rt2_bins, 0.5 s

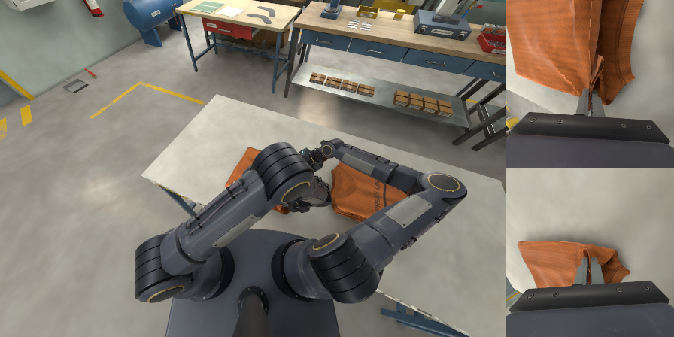R 511 -227 847, 19 41 -89, -38 -81 -45, 5. L 314 -135 848, 19 40 -90, -38 -81 -44, 4. Base. Head 0 58. Camera 42 -3 1581, 53 0 -85, 0 -100 0

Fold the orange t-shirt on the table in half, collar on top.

0 127 126 119 110 137 128 239 127 126 118 110 136 128 255 128 128 128 128 128
